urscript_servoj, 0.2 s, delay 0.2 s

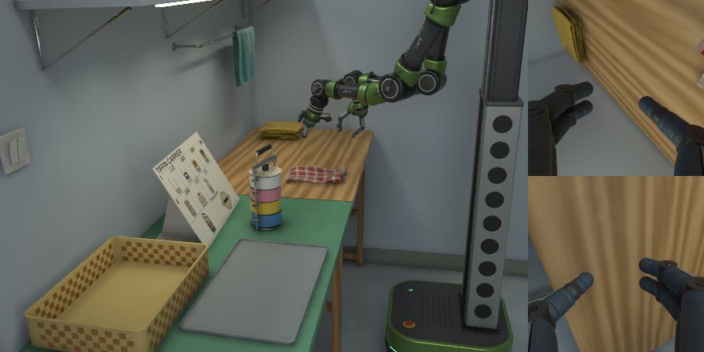R joints 20 0 94 -6 -109 -19, 463 -351 117, 40 -2 -92, 92 -3 40, 49, tips 0 -33 145, 12 33 146, -12 33 147. L joints -32 23 66 -9 -69 -35, 633 -150 180, 49 -63 -60, -3 68 -74, 50, tips 0 34 145, 12 -33 147, -12 -33 147. Torso joints 801. Base. Camera 176 2124 787, 25 -91 -33, -97 -26 -4
servoj([0.3410, -0.0079, 1.6410, -0.0965, -1.9050, -0.3260]) # right
rq_move(155) # right
set_thumb([0.000, -0.033, 0.145]) # right
set_index([0.012, 0.033, 0.146]) # right
set_middle([-0.012, 0.033, 0.147]) # right
servoj([-0.5582, 0.3991, 1.1502, -0.1602, -1.2101, -0.6028]) # left
rq_move(154) # left
set_thumb([0.000, 0.034, 0.145]) # left
set_index([0.012, -0.033, 0.147]) # left
set_middle([-0.012, -0.033, 0.147]) # left
set_torso([0.801])
set_base([0.000, 0.000, 0.0000])

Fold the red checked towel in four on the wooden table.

servoj([0.3602, -0.0056, 1.6320, -0.1130, -1.9222, -0.3834]) # right
rq_move(154) # right
set_thumb([0.000, -0.034, 0.145]) # right
servoj([-0.6554, 0.3486, 1.1599, -0.3264, -1.1395, -1.1464]) # left
rq_move(153) # left
set_index([0.012, -0.034, 0.147]) # left
set_base([0.000, 0.000, 0.0002])
